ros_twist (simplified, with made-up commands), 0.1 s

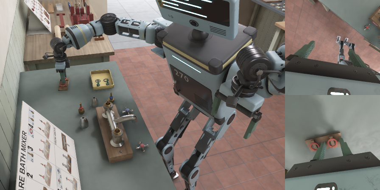R 496 -598 25, 0 1 -100, -51 -86 -1, 45. L 339 351 342, 0 0 -100, 0 -100 0, 110. Base. Camera 900 587 850, -51 -60 -62, -79 62 5

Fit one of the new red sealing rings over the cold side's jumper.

right_twist: {linear: {x: 0.000, y: 0.001, z: 0.000}, angular: {x: -0.08, y: -0.02, z: 0.00}}
right_gripper: {position: 0.042}
left_twist: {linear: {x: 0.000, y: 0.000, z: 0.000}, angular: {x: 0.00, y: 0.00, z: 0.00}}
left_gripper: {position: 0.110}
cmd_vel: {linear: {x: 0.000, y: 0.000}, angular: {z: 0.00}}
